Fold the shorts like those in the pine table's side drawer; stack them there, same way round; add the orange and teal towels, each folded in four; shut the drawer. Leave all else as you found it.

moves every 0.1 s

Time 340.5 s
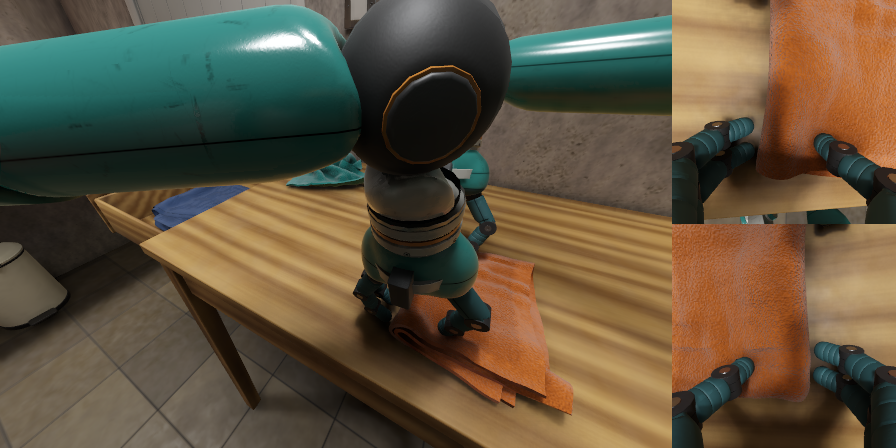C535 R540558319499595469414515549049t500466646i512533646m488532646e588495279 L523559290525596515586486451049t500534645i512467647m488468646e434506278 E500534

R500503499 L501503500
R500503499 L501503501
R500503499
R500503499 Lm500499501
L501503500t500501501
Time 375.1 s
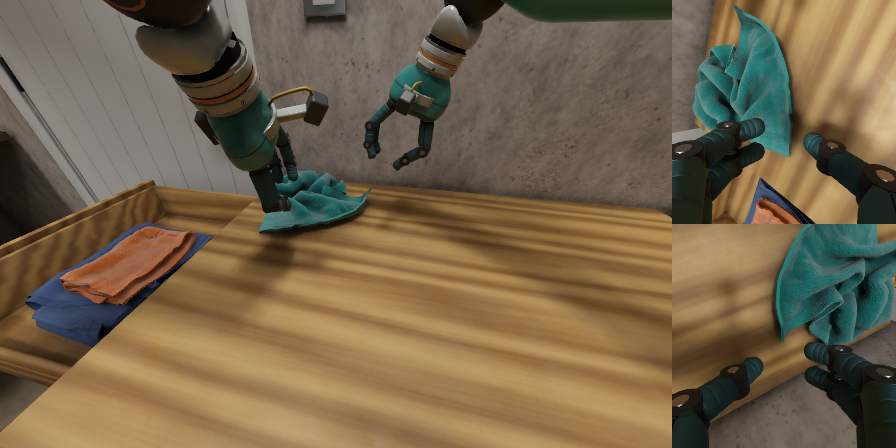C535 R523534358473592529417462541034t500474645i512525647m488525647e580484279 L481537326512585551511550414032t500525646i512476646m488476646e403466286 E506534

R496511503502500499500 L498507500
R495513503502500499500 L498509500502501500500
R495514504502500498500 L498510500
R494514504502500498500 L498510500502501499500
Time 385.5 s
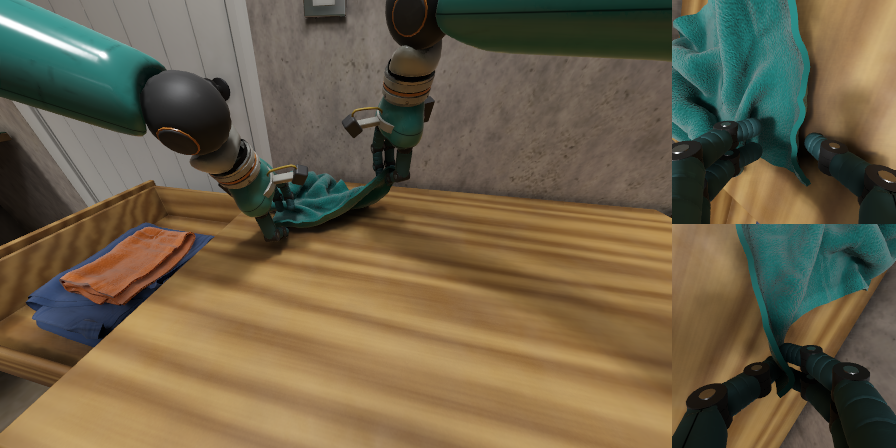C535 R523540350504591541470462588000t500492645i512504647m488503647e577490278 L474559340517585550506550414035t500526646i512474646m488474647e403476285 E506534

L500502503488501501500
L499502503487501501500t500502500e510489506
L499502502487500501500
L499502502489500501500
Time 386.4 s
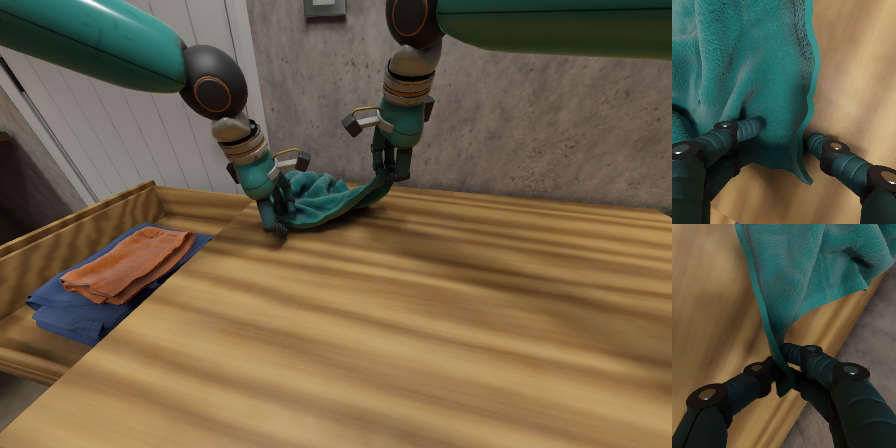C535 R523540350504591541470462588000t500492645i512504647m488503647e578490278 L474560341516595528505527404037t500528645i512474646m488474647e408472288 E506534

Lt500496500i500505500m500505500
L500501500t500496500m500505500
Lt500496500i500505500m500505500
Lt500496500i500505500m500505500
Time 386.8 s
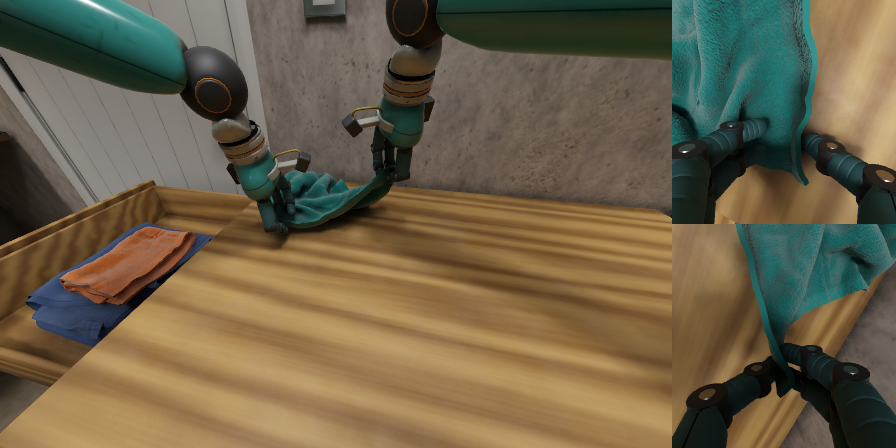C535 R523540350504591541470462588000t500492645i512504647m488503647e578490278 L474560341516595528505528404027t500523645i512479646m488480647e408472288 E506534

Lt500496500i500505500m500505500
Lt500496500i500505500m500505500
Lt500496500i500505500m500505500
Lt500496500i500505500m500505500
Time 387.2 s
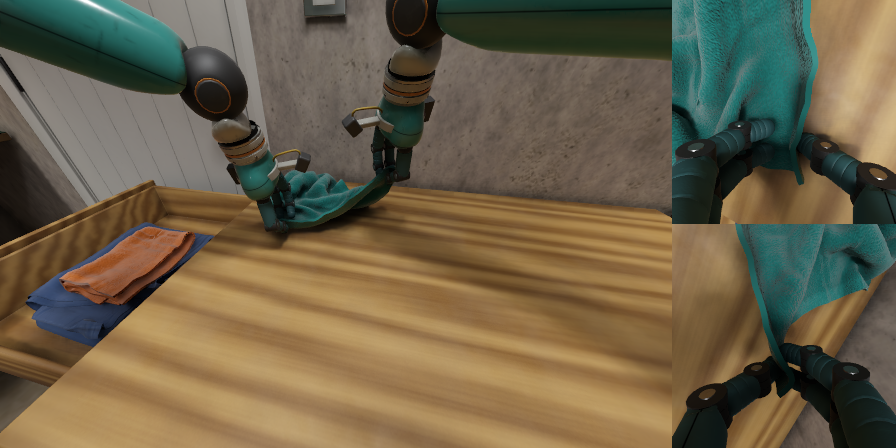C535 R523540350504591541470462588000t500492645i512504647m488503647e578490278 L474560341516595528505528404016t500518645i512485646m488485647e408472288 E506534

Lt500496500i500505500m500505500
Lt500496500i500505500m500505500
Lt500496500i500505500m500505500
Lt500496500i500505500m500505500
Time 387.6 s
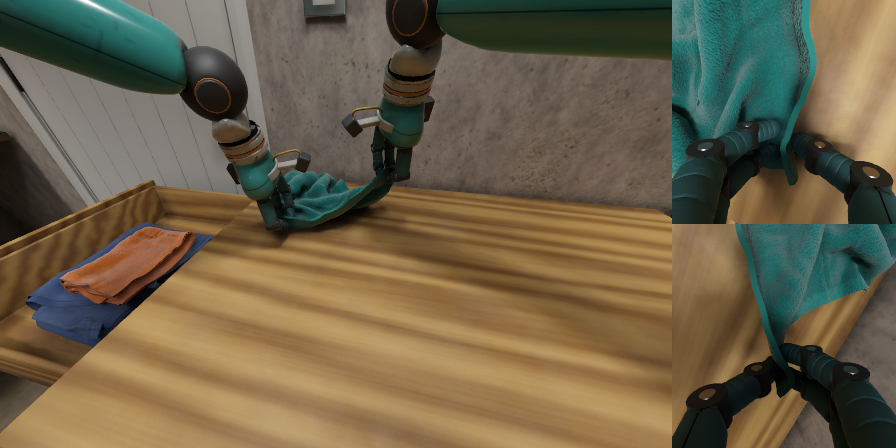C535 R523540350504591541470462588000t500492645i512504647m488503647e578490278 L474560341516595528505528404006t500514645i512491647m488491647e408472288 E506534

Lt500496500i500505500m500505500
Lt500496500i500505500m500505500
Lt500495500i500506500m500506500
Lt500494499i500506499m500506499
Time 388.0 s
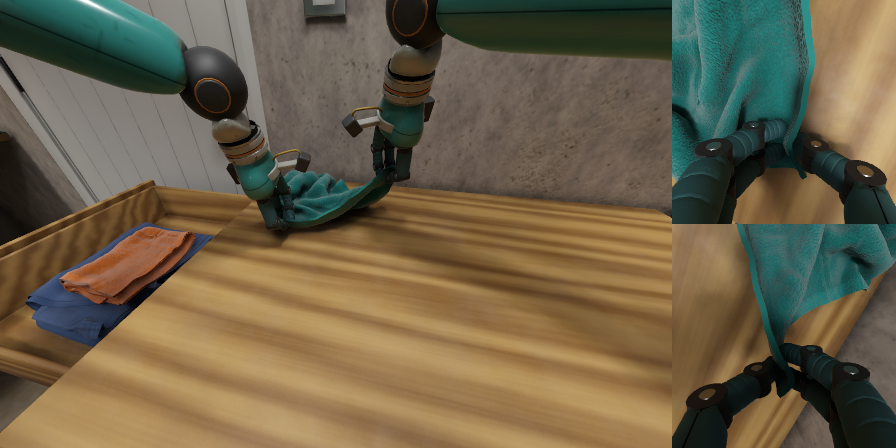C535 R523540350504591541470462588000t500492645i512504647m488503647e578490278 L474560341516595528505528404001t500512647i512494648m488494648e408472288 E506534

Lt500492497i500507497m500507497
Lt500481491i500515493m500516492
Lt500472484i500522488m500523487
Lt500470482i500524486m500525486
hold
L500501500i500523487
hold
L500501500
L500501500
hold
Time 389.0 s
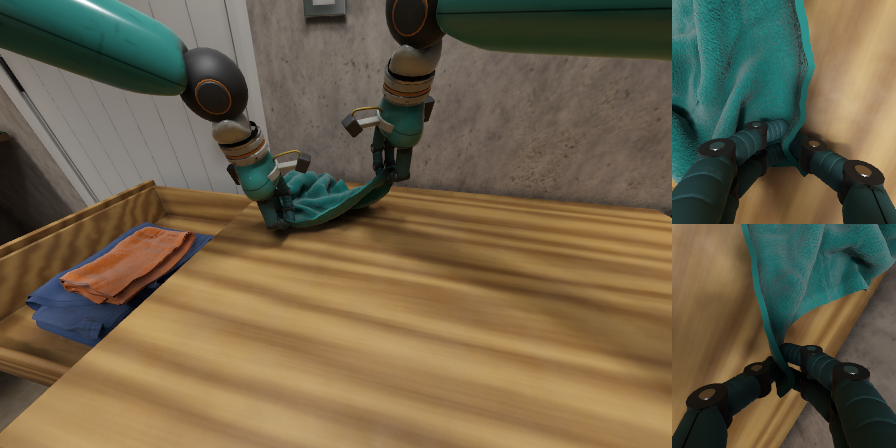C535 R523540350504591541470462588000t500492645i512504647m488503647e578490278 L474561341516595528505528404000t500511646i512496647m488496648e408472288 E506534

L500501500
L500501500
hold
L500501500
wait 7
R502495497500501502500 L501494498
R505489494499502504500 L501486496501501500500
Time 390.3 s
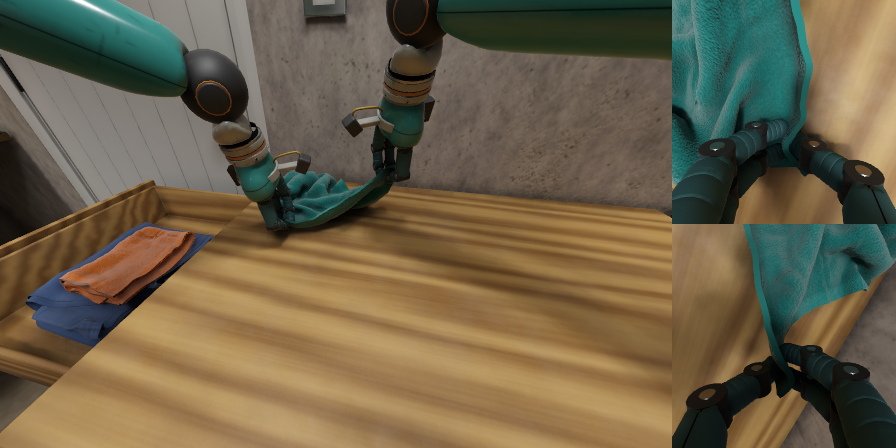C535 R523539350504591541471462588000t500492645i512504647m488503647e578490278 L474560341516595528505527404000t500511646i512496647m488496648e408472288 E506534

R508482490498502506500 L502477495
R509478487498503507500 L503472493502500499500
R510476485498503508500 L504468492502500499500e493479497
R509476485498503508500 L504468492502500499500e494478497
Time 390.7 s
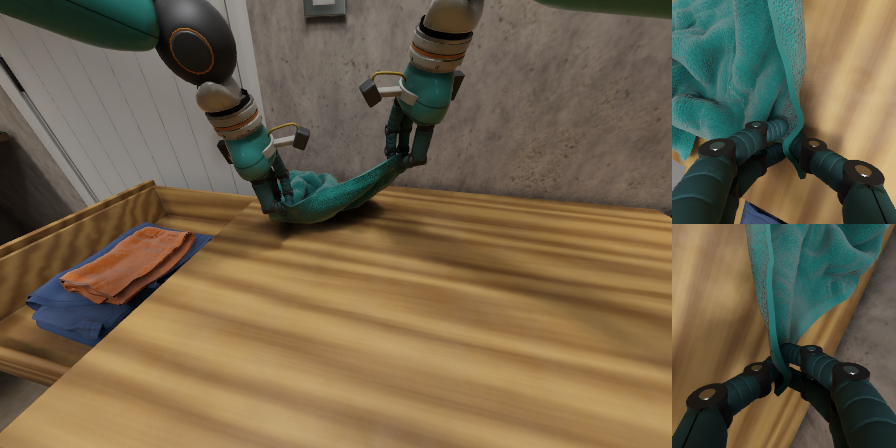C535 R526532345497592538477462590000t500492645i512504647m488503647e587488275 L475550339517594530505530405000t500511646i512496647m488496648e405465287 E506534

R509476485498503508500 L504468492
R508477485498503508500 L504469492501501499500
R508476485499503506500e518491493 L505469492502501499500
R507476485501503504500 L504469492502500499500
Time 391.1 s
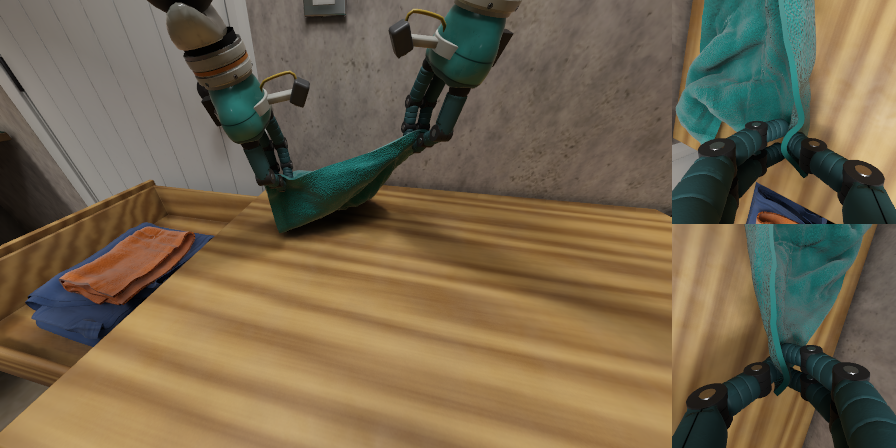C535 R530520338487592536486462592000t500492645i512504647m488503647e595486272 L477535335519593533504533406000t500510646i512496647m488496648e402457285 E506534

R506475484502503503500 L504469491502501499500
R505476483501503503500 L503470490502502499500
R505475484501503503500 L504470490502502499500
R505475484502503503500 L504470489503503499500e495482493
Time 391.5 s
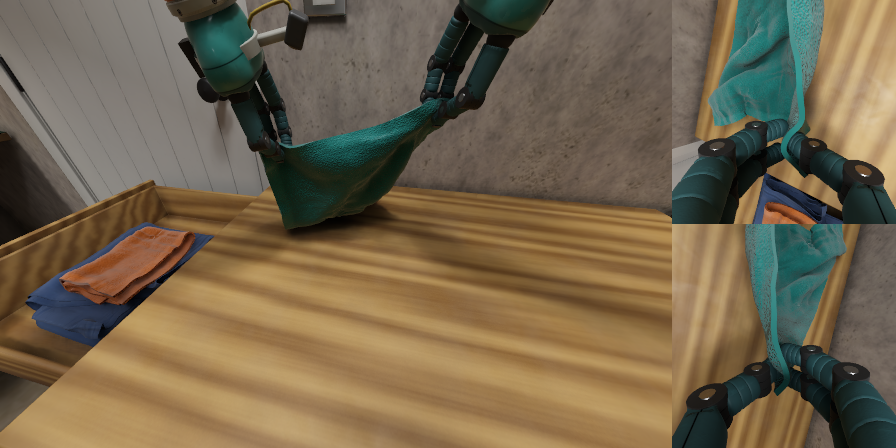C535 R532510331485591539492459591000t500492645i512504647m488503647e601483270 L479522331521591536503536407000t500510646i512496647m488496648e399451283 E506534

R505475484502503503500 L504471489503503499500
R506475484502502502500 L504471489503503499500
R506476484501502502500 L504471489502503499500
R506476484501503503500 L504470489502503499500
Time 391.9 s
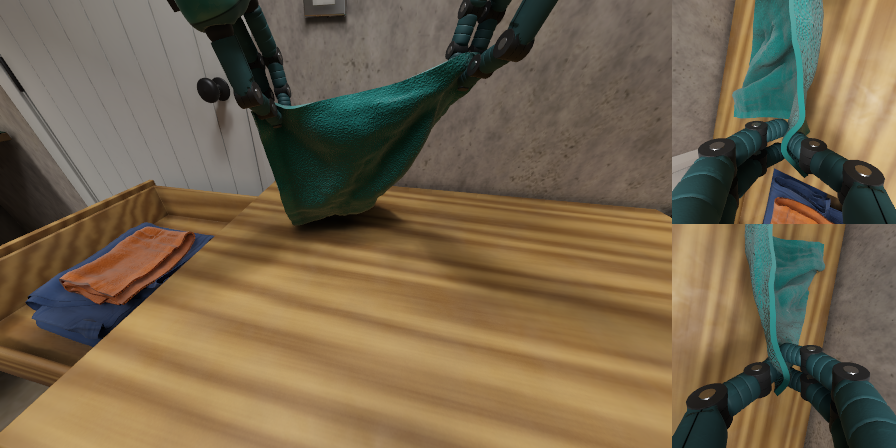C535 R535499324483589543497456590000t500492645i512504647m488503647e605479267 L481509326524589539499540408000t500510646i512496648m488496648e397444279 E506534

R505476484502503503500 L505470489503503499500
R505475483502503503500 L505471488503503500500
R505475483502503503500 L504470489503503499500
R505475484502502503500 L504471489502503499500e497485492
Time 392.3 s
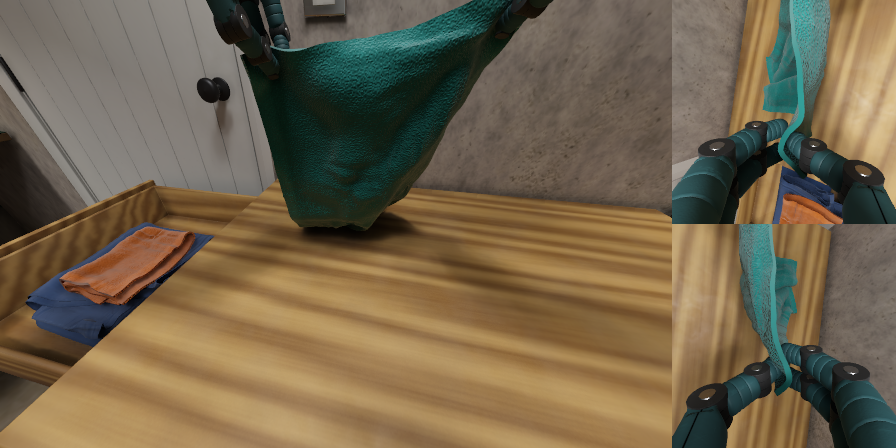C535 R537488317481587546503454588000t500492645i512504647m488503647e609475265 L483496322527587541496544410000t500510646i512496648m488496648e396439276 E506534

R504476484502502502500e508482495 L504470489502503499500e498484491
R504475484502502501500e511474492 L504471488503503499500
R503475483502502501500e509475492 L503470487503503499500
R502476483502502501500e507480493 L502471487502503499500
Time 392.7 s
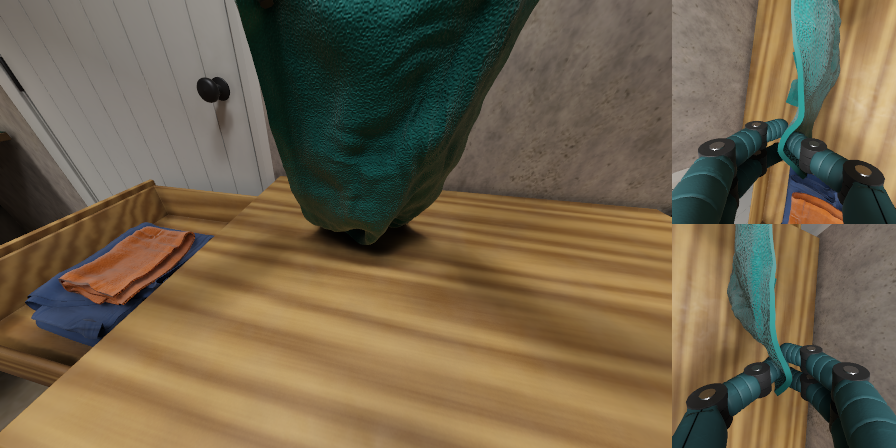C535 R539478311480585549507451587000t500492645i512504647m488503647e613465262 L485484317530585544493547412000t500510646i512496648m488496648e395432273 E506534

R502476483502501501500e508476490 L502471487502503499500
R502475484503501502500e508475489 L502471486503503498500
R502475483503502502500e506479491 L502472486503503498500
R502475483502502501500 L502472486503504499500
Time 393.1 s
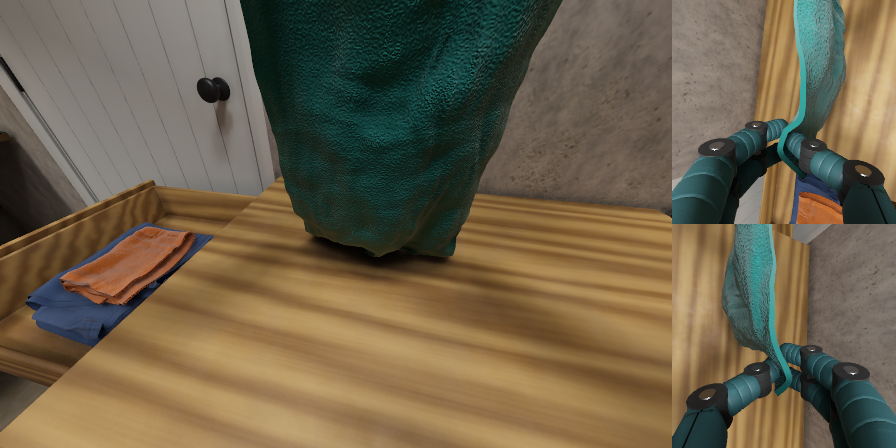C535 R540467303479582553510447584000t500492645i512504647m488503647e616456258 L486470311534582546490551415000t500510646i512496648m488496648e393428269 E506534

R502475483502501501500e502481493 L502471487503504499500
R502476484502501501500e505476487 L501471487502503498500
R502475484503502502500e505477487 L502471486502503498500
R502475483503502502500e502482490 L502472486503503499500
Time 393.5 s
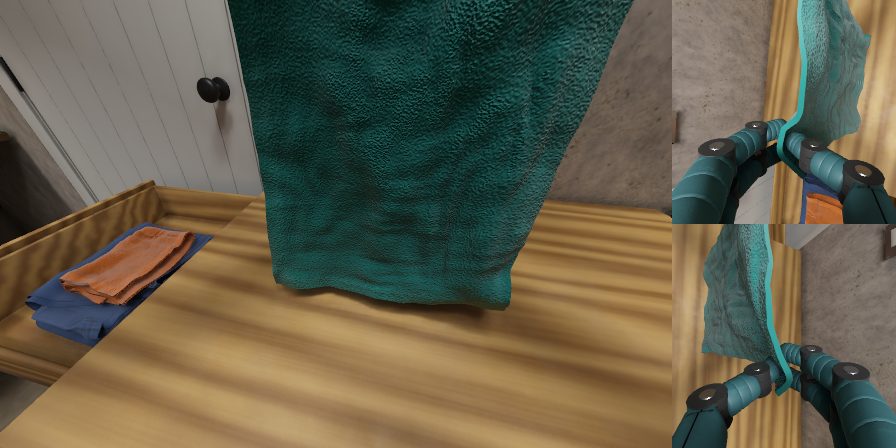C535 R541456296479579557513444582000t500492645i512504647m488503647e617447254 L487457305538579547487555418000t500510646i512496648m488496648e392424264 E506534

R502482486502501501500 L502478489502502499500
R501485491 L501482493502502499500
R500494496500501500500 L500493497
R500498499
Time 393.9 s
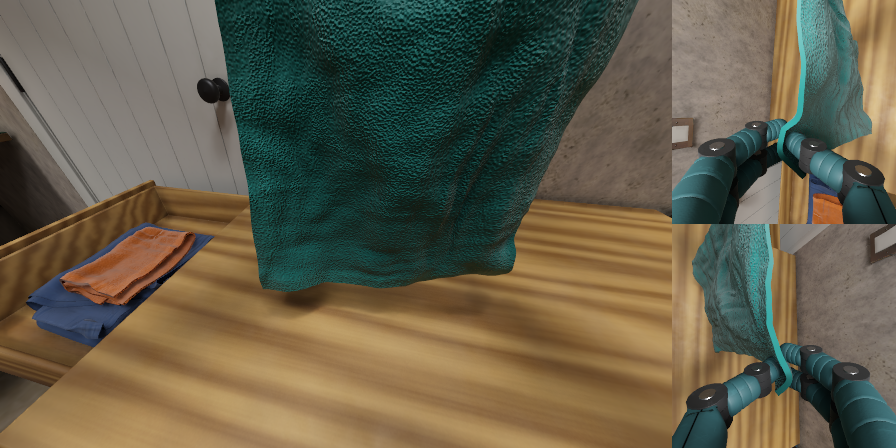C535 R541450291479578559515443581000t500492645i512504647m488503647e617443252 L487450301540578548485557419000t500510646i512496648m488496648e392422263 E506534

L500499500
hold
hold
hold
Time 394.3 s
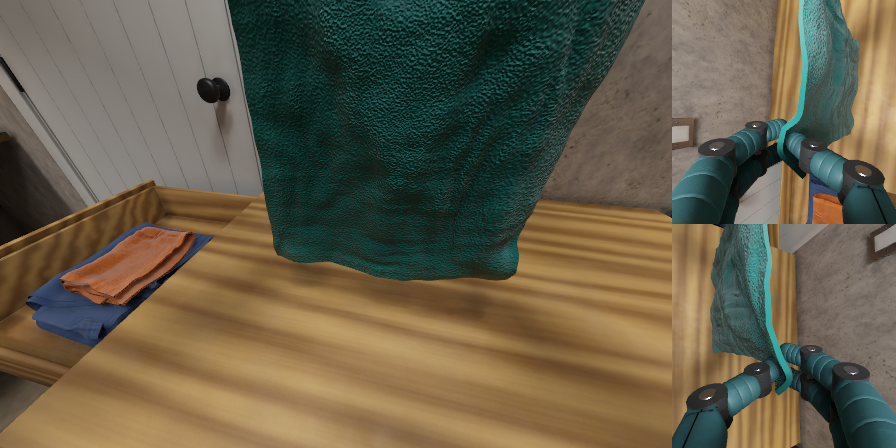C535 R541450291480578559515443581000t500492645i512504647m488503647e617443252 L487450301540578548485557419000t500510646i512496648m488496648e392422262 E506534

L500501500
hold
hold
hold
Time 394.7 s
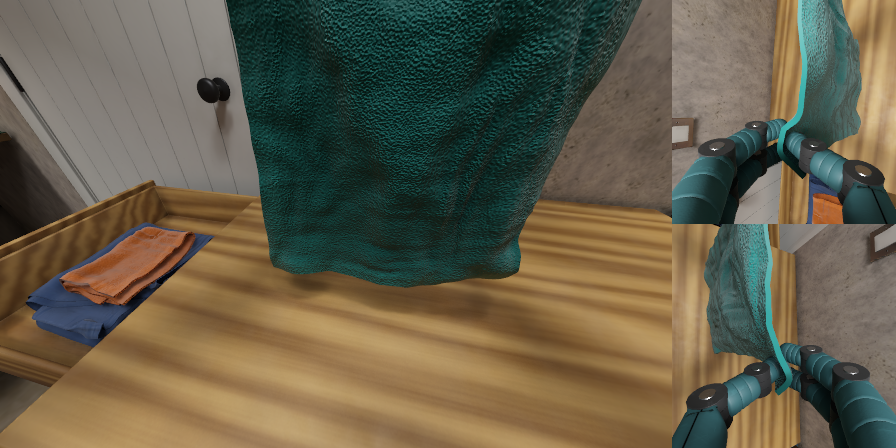C535 R541450291480578559515443581000t500492645i512504647m488503647e617443252 L487450301540578548485557419000t500510646i512496648m488496648e392422263 E506534

hold
hold
hold
hold
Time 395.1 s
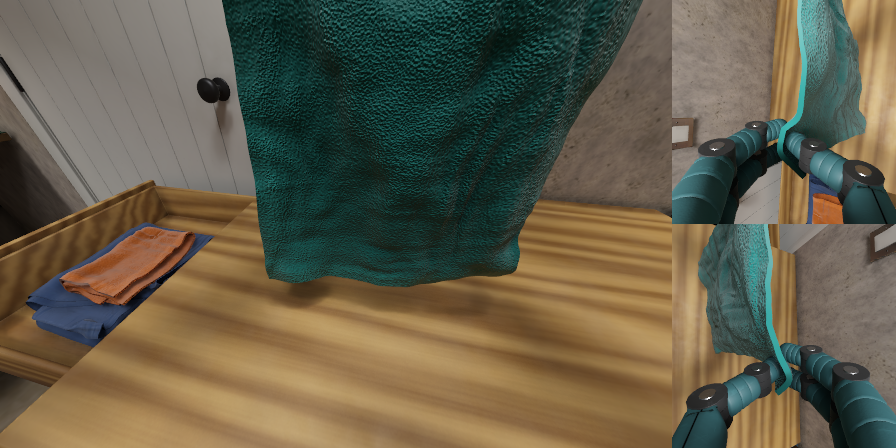C535 R541450291480578559515443581000t500492645i512504647m488503647e617443252 L487450301540578548485557419000t500510646i512496648m488496648e392422263 E506534

hold
hold
hold
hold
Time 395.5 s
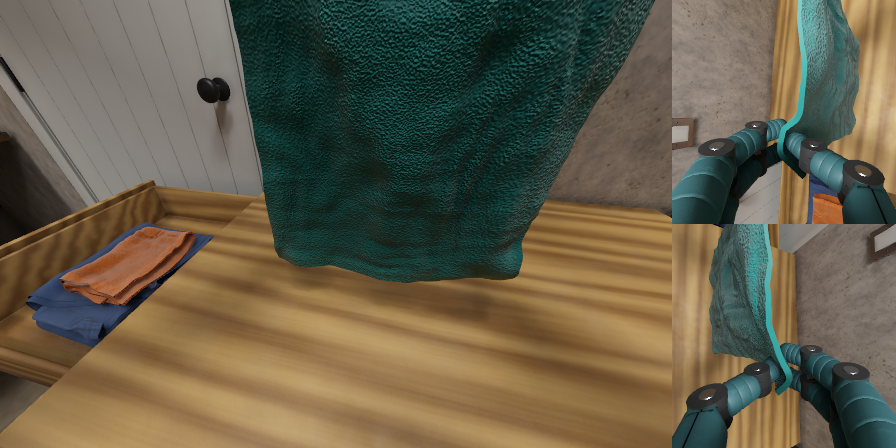C535 R541450291480578559515443581000t500492645i512504647m488503647e617443252 L487450301540578548485557419000t500510646i512496648m488496648e392422263 E506534

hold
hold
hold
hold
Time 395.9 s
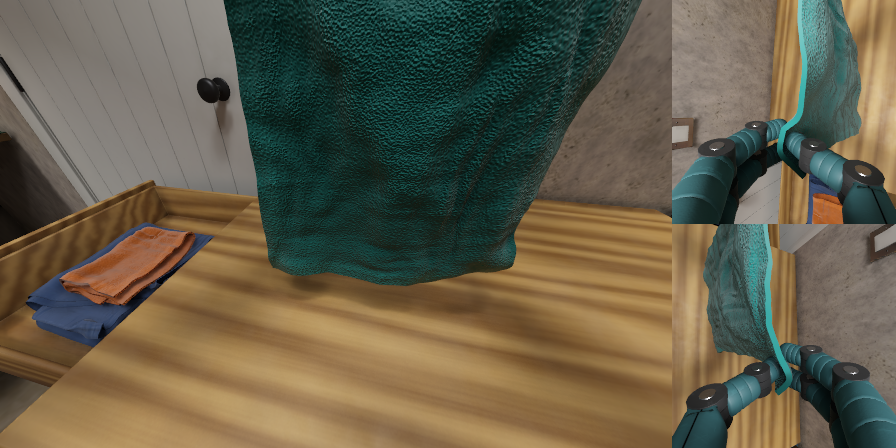C535 R541450291480578559515443581000t500492645i512504647m488503647e617443252 L487450301540578548485557419000t500510646i512496648m488496648e392422263 E506534

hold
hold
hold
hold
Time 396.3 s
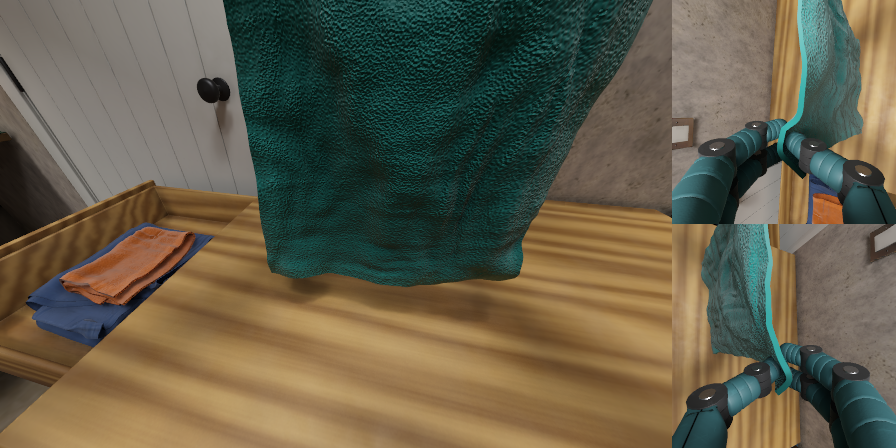C535 R541450291480578559515443581000t500492645i512504647m488503647e617443252 L487450301540578548485557419000t500510646i512496648m488496648e392422263 E506534

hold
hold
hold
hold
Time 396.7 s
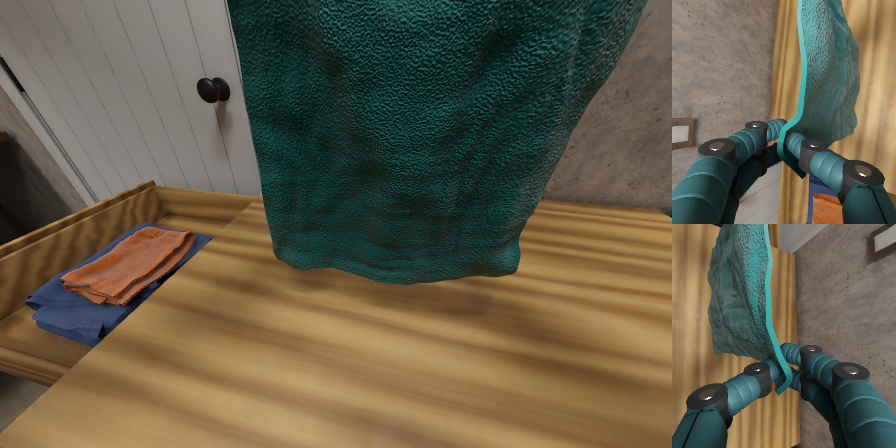C535 R541450291480578559515443581000t500492645i512504647m488503647e617443252 L487450301540578548485557419000t500510646i512496648m488496648e392422263 E506534

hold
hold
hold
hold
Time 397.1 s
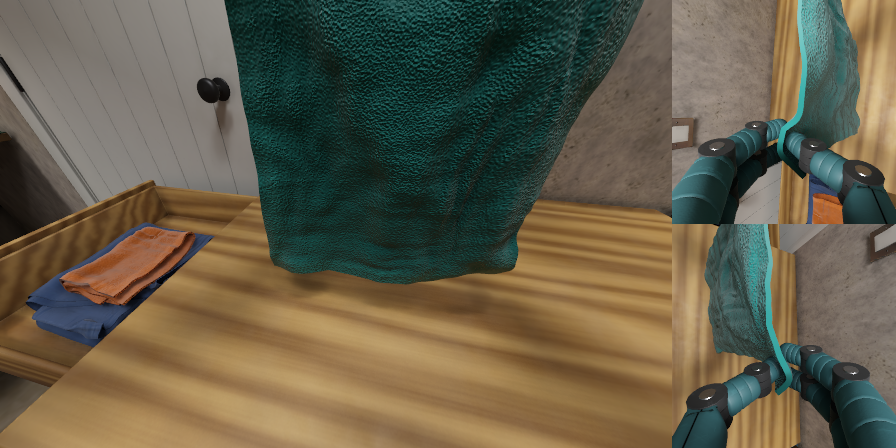C535 R541450291480578559515443581000t500492645i512504647m488503647e617443252 L487450301540578548485557419000t500510646i512496648m488496648e392422263 E506534

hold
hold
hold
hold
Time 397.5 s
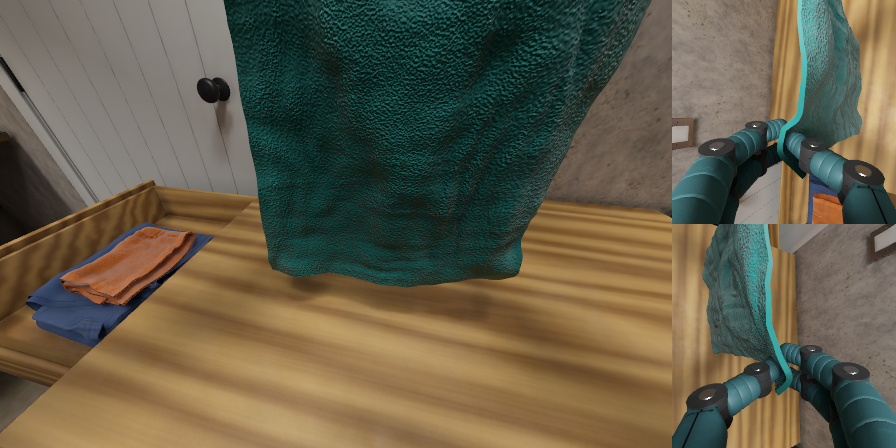C535 R541450291480578559515443581000t500492645i512504647m488503647e617443252 L487450301540578548485557419000t500510646i512496648m488496648e392422263 E506534

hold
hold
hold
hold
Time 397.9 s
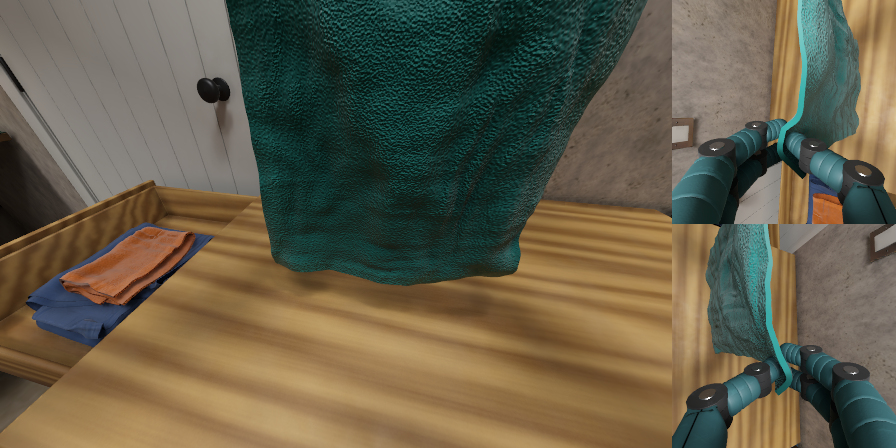C535 R541450291480578559515443581000t500492645i512504647m488503647e617443252 L487450301540578548485557419000t500510646i512496648m488496648e392422263 E506534

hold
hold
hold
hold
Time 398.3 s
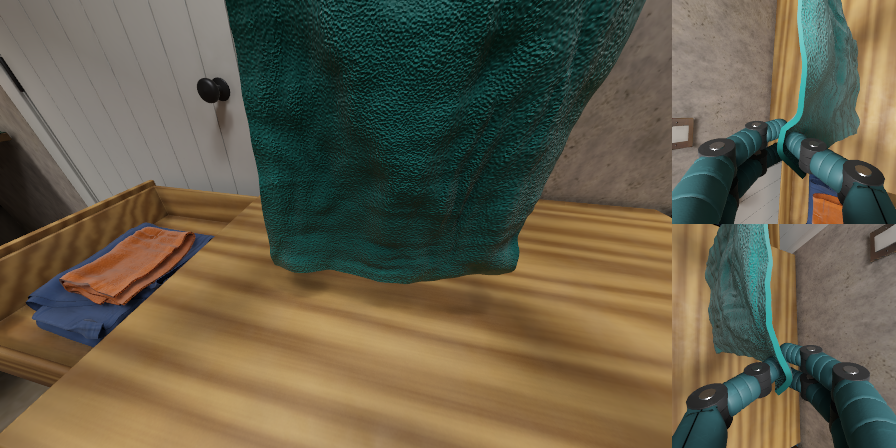C535 R541450291480578559515443581000t500492645i512504647m488503647e617443252 L487450301540578548485557419000t500510646i512496648m488496648e392422263 E506534

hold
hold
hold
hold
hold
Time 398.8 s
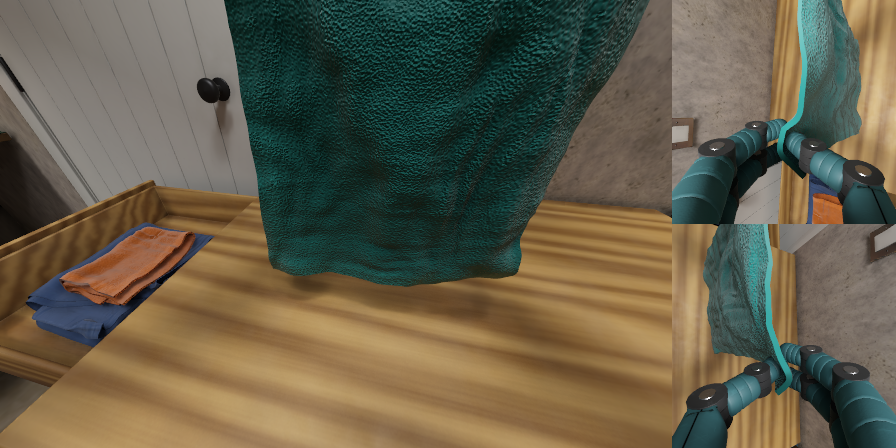C535 R541450291480578559515443581000t500492645i512504647m488503647e617443252 L487450301540578548485557419000t500510646i512496648m488496648e392422263 E506534

R501500505 L501500505
R502501512 L503501512
R504502519 L504502519
R506502523 L505502524500501500500
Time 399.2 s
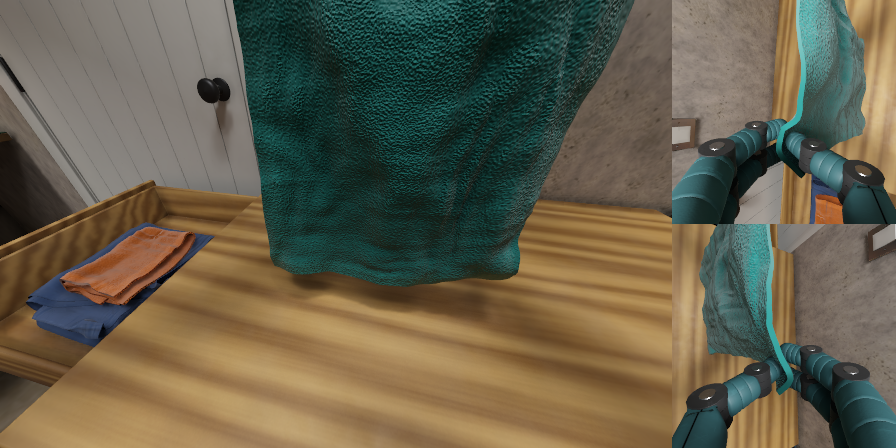C535 R542450296479578559515443581000t500492645i512504647m488503647e617444253 L488451306540578548485557419000t500510646i512496648m488496648e393423265 E506534

R506502525501501500500 L506502526
R505502526 L506502526
R505503525 L506502525
R506503525 L506502525
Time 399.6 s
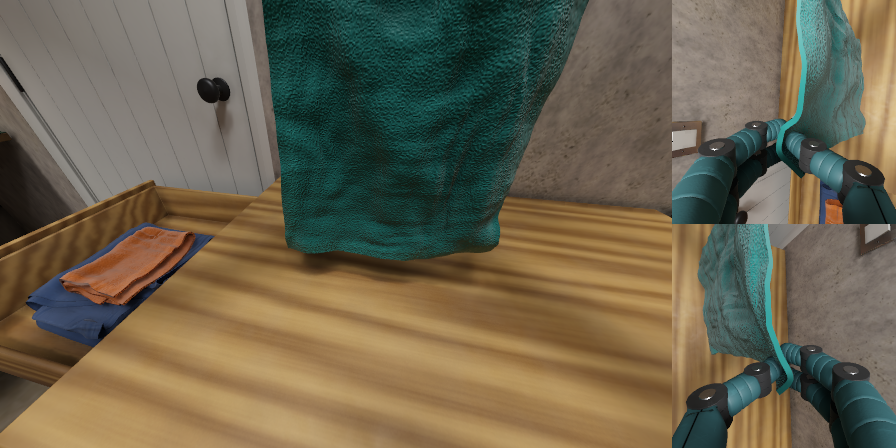C535 R544451307480578559515443580000t500492645i512504647m488503647e616447255 L491452317541578547484557419000t500510646i512496648m488496648e397425270 E506534

R506502525 L506503526e510501508
R505503525500501500500 L505503526500501500500
R505505525 L505503525
R506505525 L505505525
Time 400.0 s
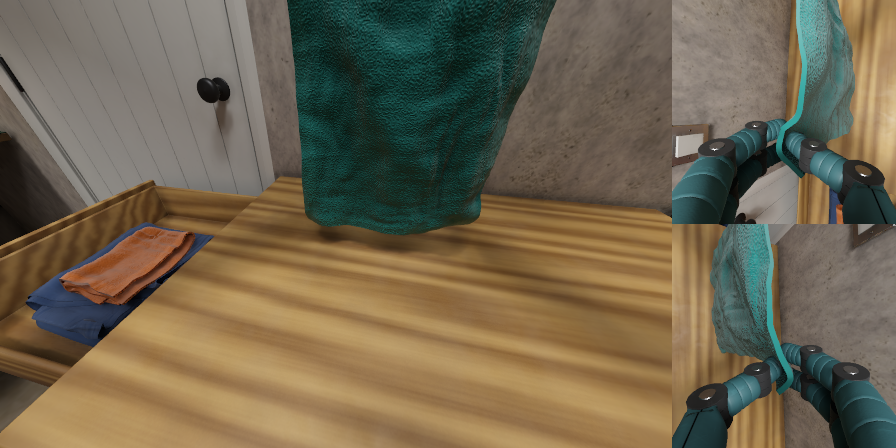C535 R547453318480578559516443581000t500492645i512504647m488503647e615449258 L493453328541578547484557419000t500510646i512496648m488496648e402426274 E506534

R506507525499500501500 L506506525500500500500
R505507524 L506507524499500500500
R505508524499500500500 L505508524
R504509522499500500500 L505508523499500500500
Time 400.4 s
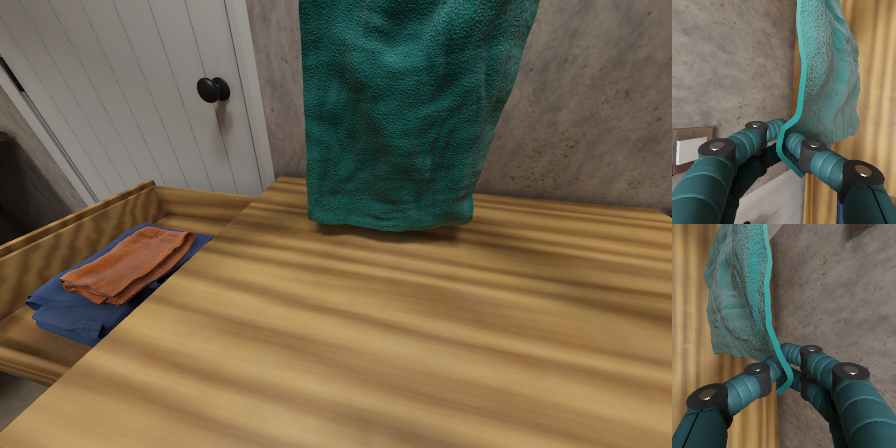C535 R549456328480579558516444582000t500492645i512504647m488503647e612452261 L495456339541579546484556419000t500510646i512496648m488496648e407429278 E506534

R503511518 L504510520
R503512512499500501500 L503512514499500500500
R501515503498500501500 L501515505498500501500
R499517495497500501500 L499518497497500501500
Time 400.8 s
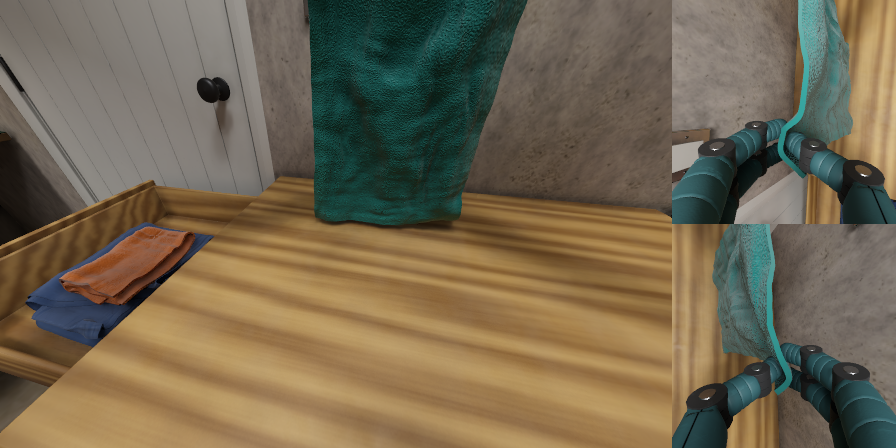C535 R550461334479580556516447583000t500492645i512504647m488503647e612455262 L496461345540580544483554417000t500510646i512496648m488496648e410432281 E506534

R498518488496501500500 L498518489497500501500e494502498
R496518484496500500500 L496518484496500501500e491501496
R496517481496500501500 L496517481496500501500e490502496
R496516480496500501500 L496517481496500501500e490503497
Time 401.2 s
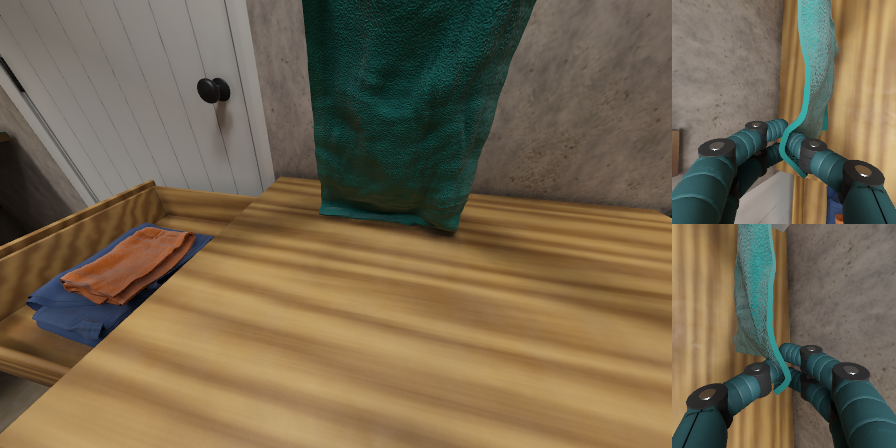C535 R548469327479583551517451586000t500492645i512504647m488503647e614459260 L495470339539583540483549415000t500510646i512496648m488496648e407433281 E506534

R496515480496500501500 L496516480496500501500
R496515480496500501500 L496515479496500500500
R496514479496500501500 L495515479496500500500
R495515479496500501500e507502493 L495515479496500501500
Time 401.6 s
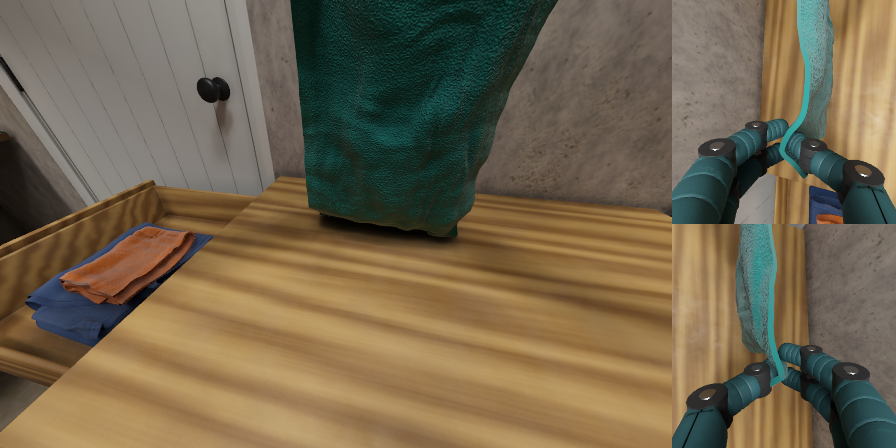C535 R547475318478586547518456588000t500492645i512504647m488503647e617461257 L493476330539585535483544412000t500510646i512496648m488496648e403435279 E506534

R496515480496500501500 L495515480496500501500
R496516480496500501500 L496516480495500501500
R496514480496500501500 L496515480496500501500
R496515480496500501500 L496515479496500501500
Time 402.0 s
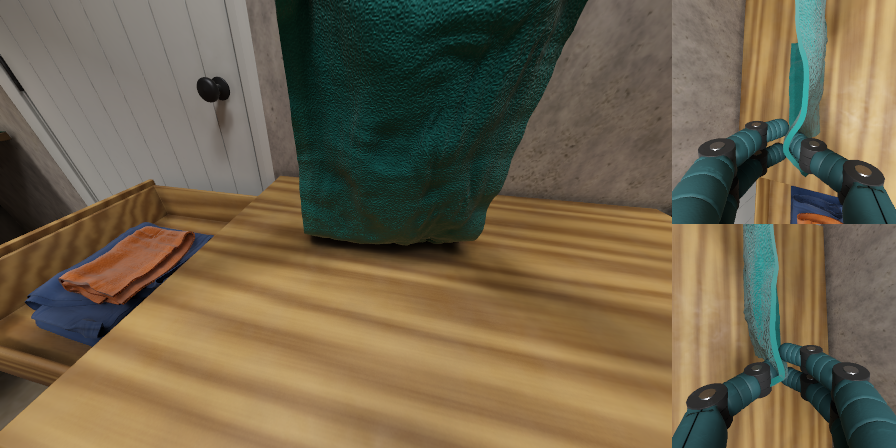C535 R545482310477588542518462590000t500492645i512504647m488503647e620462255 L491482321538588530482539410000t500510646i512496647m488496647e399436278 E506534

R495516480496500501500 L495515480496500501500
R495516480495500501500 L495516480495501501500e494501496
R496516481495500501500 L496517481495501501500
R496516481495500501500 L497516481495500501500
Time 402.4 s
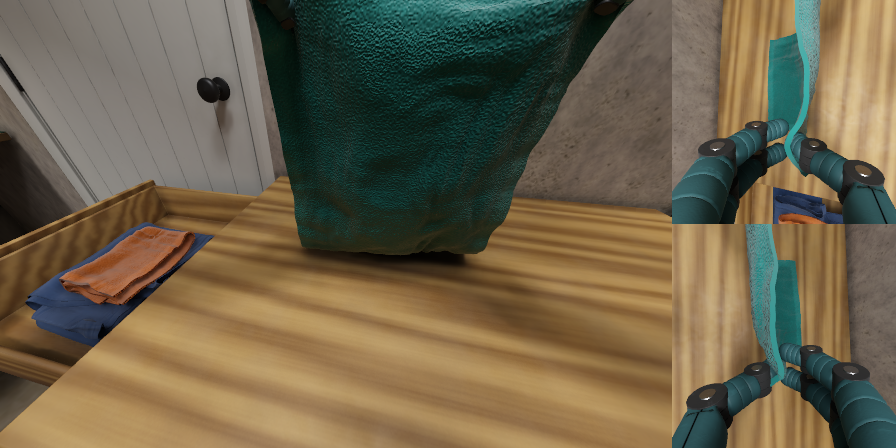C535 R543489301475590536519468593000t500492645i512504647m488503647e622465252 L490489312537590524481533407000t500510646i512496647m488496647e397437276 E506534

R496518481495500501500 L496518481495500501500
R496517481495500501500 L496517481495500501500
R496517481495500501500 L495517481495500501500
R496517481495500501500 L496517482495500501500
